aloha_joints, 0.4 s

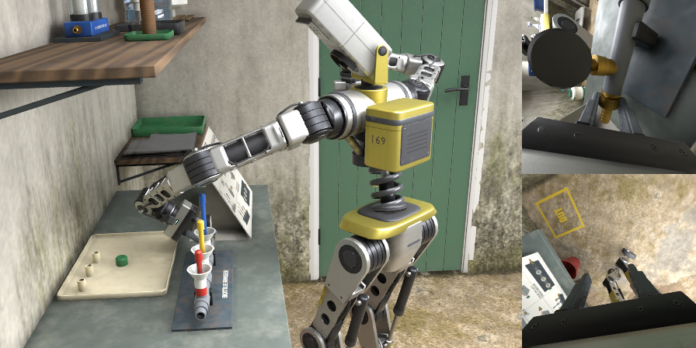R joints 110 69 -89 127 -72 101 106, 327 -261 1088, 0 0 -100, -72 -69 0, 66. L joints 55 59 -85 57 125 -101 -50, 323 372 827, -55 -61 -58, 37 44 -82, 33. Torso joints 437. Base. Camera -946 1242 1529, 72 -62 -32, -66 -75 -3
[0.968, 1.032, -1.492, 0.995, 2.190, -1.770, -0.875, 0.30, 1.917, 1.207, -1.549, 2.209, -1.259, 1.769, 1.842, 0.60, 0.437, 0.000, 0.000, 0.000]

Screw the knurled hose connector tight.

[0.973, 1.026, -1.491, 0.980, 2.186, -1.779, -0.878, 0.41, 1.917, 1.206, -1.550, 2.208, -1.259, 1.768, 1.842, 0.60, 0.437, 0.000, 0.000, 0.000]
